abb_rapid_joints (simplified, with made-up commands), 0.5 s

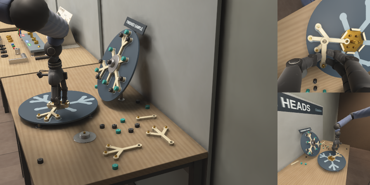R joints 36 82 -63 123 -68 -20 94, 461 -515 104, 3 3 -100, 85 52 4, 10, tips 0 -17 174, 15 15 176, -15 16 176. Torso joints 897. Base. Camera -594 -1781 822, 73 56 -39, 60 -80 -2
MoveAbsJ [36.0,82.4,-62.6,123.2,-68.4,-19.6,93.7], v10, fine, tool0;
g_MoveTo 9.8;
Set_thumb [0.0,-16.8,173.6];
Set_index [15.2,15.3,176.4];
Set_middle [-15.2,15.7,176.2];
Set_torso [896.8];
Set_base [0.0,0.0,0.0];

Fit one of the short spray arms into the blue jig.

MoveAbsJ [42.4,73.5,-63.5,116.5,-75.5,-20.9,125.4], v200, fine, tool0;
g_MoveTo 0.0;
Set_thumb [0.0,3.4,164.3];
Set_index [15.2,-2.8,168.8];
Set_middle [-15.2,-2.4,168.7];
